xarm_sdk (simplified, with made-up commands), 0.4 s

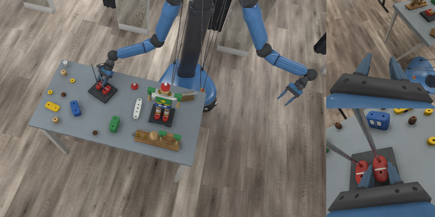R 338 -696 52, 57 -43 -70, -59 -80 1, 38. L 534 511 196, 45 -56 -69, -78 -63 0, 51. Base. Camera 1318 -352 1637, -45 5 -89, 1 100 5
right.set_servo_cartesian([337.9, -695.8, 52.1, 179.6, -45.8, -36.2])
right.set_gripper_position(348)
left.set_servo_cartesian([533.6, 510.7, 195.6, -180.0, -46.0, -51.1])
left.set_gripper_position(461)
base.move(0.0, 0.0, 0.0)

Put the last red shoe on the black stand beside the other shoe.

right.set_servo_cartesian([337.1, -695.6, 42.8, 179.5, -45.6, -36.2])
right.set_gripper_position(12)
left.set_servo_cartesian([533.4, 510.8, 195.6, -180.0, -46.0, -51.1])
base.move(-0.1, 0.0, 0.0)
